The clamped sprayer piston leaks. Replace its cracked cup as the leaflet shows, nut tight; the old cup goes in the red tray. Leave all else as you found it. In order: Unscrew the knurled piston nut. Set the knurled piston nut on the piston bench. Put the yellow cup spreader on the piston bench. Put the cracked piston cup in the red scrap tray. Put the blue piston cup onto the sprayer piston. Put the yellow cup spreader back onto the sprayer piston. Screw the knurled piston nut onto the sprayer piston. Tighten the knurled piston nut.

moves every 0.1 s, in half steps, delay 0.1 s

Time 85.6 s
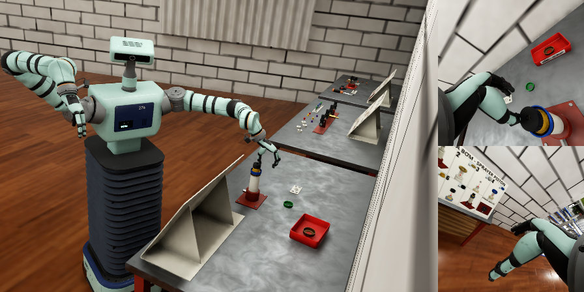C524 R395623539500600500558500419080t513490603i518589604m503590605e318587596 L568668595500600500401500510039t504484603i517433605m504432605e533635670

L474498478500502500500t512503501
L467498487t510508502
L468498501t507513502
L472498513500502498500t502515502
L480498524t498514501
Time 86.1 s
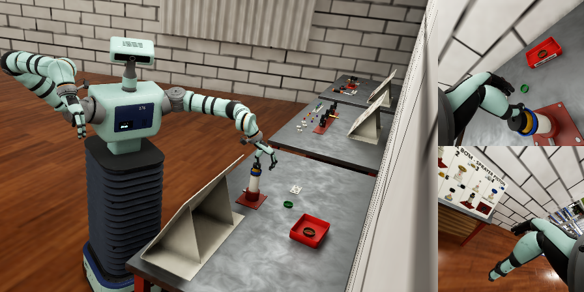C524 R395623538500600500558500419080t513490603i518589604m503590605e317587596 L562668591500600500401500511035t519480604i517433605m504432605e532635668

L492498528t497509500
L517498528498502502500t495504500
L531498527t495499500
L512498533500502500500t494494500
L482498527t495488500
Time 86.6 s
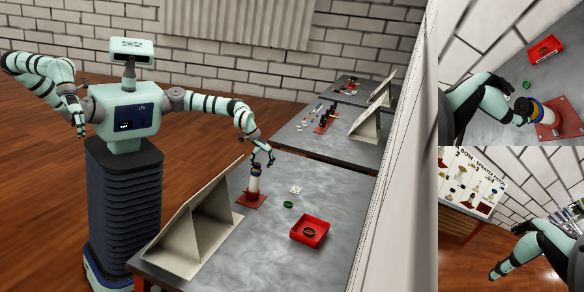C524 R394623539500600500558500419080t513490603i518589604m503590605e317587596 L563668597500600500401500513055t517500604i517433605m504432605e534635675

L465498484t497491500
L463498439t500497500
L489496445502502500500
L515496479
L519498515498502500500
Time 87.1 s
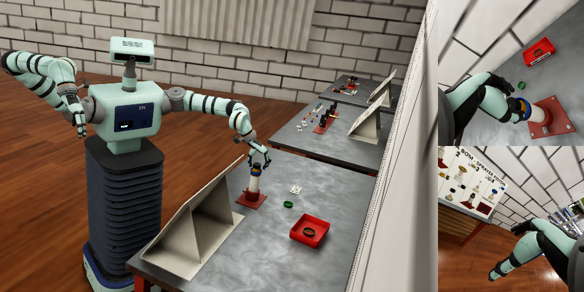C524 R395623538500600500558500419080t513490603i518589604m503590605e317587596 L558668591500600501401500515043t512488604i517433605m504432605e532635669

L516498538498502500500
L523496539
L530496534500502500500
L512498535t495491500
L484500527500502500500t496487500
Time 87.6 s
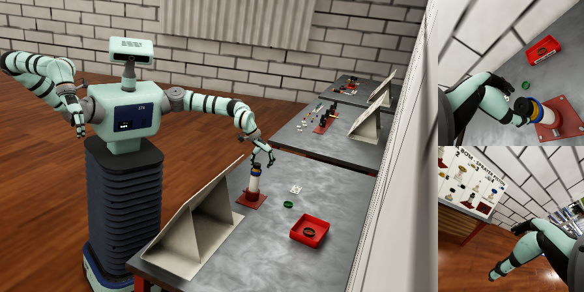C524 R394623539500600500558500419080t513490603i518589604m503590605e317587596 L563668598500600500401500516052t513497604i517433605m504432605e534635678

L464500482t499492500
L460496440500502500500t500499500
L485496446t501501500
L515496479t501502500
L521496515500502498500
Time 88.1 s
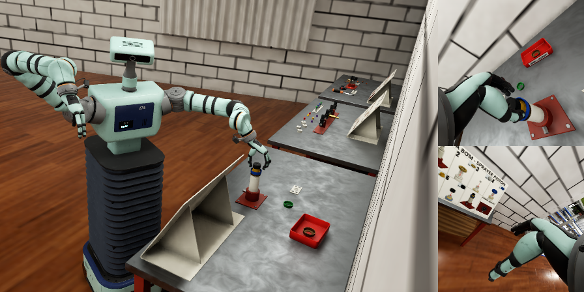C524 R394623538500600500558500419080t513490603i518589604m503590605e317587596 L558668591500600500402500518043t512488604i517433605m504432605e532635670

L516496538
L523496539498502500500
L530498534500502500500
L512498536t493492500
L490500534500502500500t491486500
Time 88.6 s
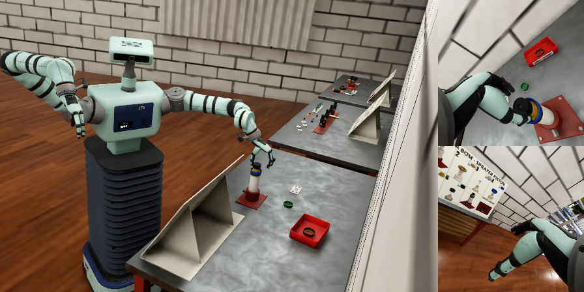C524 R394623539500600500558500419080t513490603i518589604m503590605e317587596 L562668596500600500402500520054t519499604i517433605m504432605e534635676

L472502501
L466500467t500498500
L476496467t502501500
L488496488t502502500
hold
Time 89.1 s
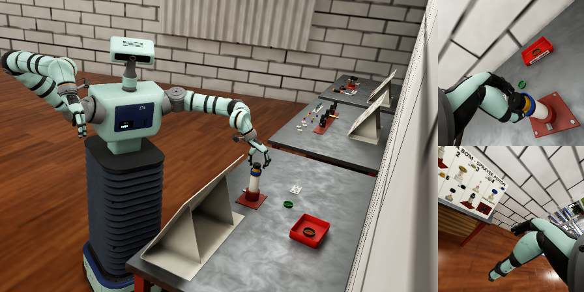C524 R395623538500600500558500419080t513490603i518589604m503590605e317587596 L557669595500600500402500520042t512488604i517433605m504432605e534635674

hold
hold
hold
L500500502
L502500502
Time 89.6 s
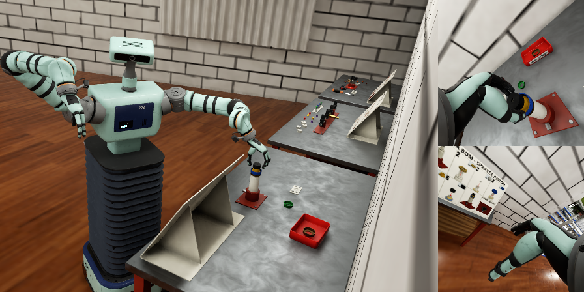C524 R395623539500600500558500419080t513490603i518589604m503590605e317587596 L557669595500600500402500520043t512488604i517433605m504432605e534635675

hold
hold
hold
L498496502t501495500i500505500m500505500
hold
Li500505500m500505500
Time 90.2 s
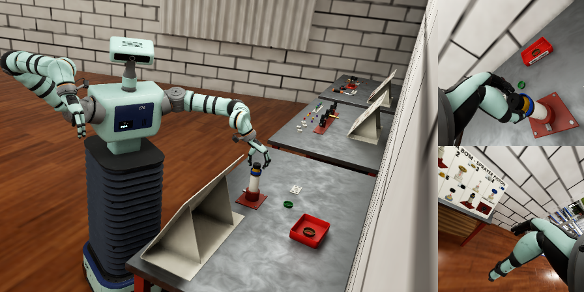C524 R395623539500600500558500419080t513490603i518589604m503590605e317587596 L557669595500600500402500520039t512487604i517435605m504434605e534635675

L498496502t500496500i500505500m500505500
Lt500496500i500505500m500505500
Li500505500m500505500
Lt500496500i500505500m500505500
L498496502500506500500t500501500i500501500m500505500
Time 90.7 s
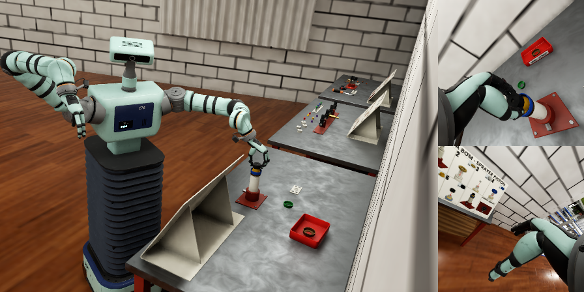C524 R395623539500600500558500419080t513490603i518589604m503590605e317587596 L557669595500600500402500520028t513482604i517441606m504441605e534635675

L498496502500538500500t500496499i500503499m500501499e506504523
L496498503500572500500t501487497i500509497m500503498
L496498503500588500500t501480495i500512497m500504498
L496496503500592500500t500480494i500513496m500506498
L498496502498592500500t498480494i500514496m500507498
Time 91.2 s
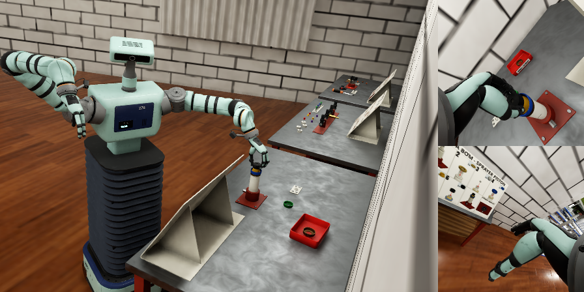C524 R395623539500600500558500419080t513490603i518589604m503590605e317587596 L557669595500600501421499562025t515480604i518443605m504442605e535638683

L498496500498584500500
L498496502498552500500t495482494
Lt493482494
hold
hold
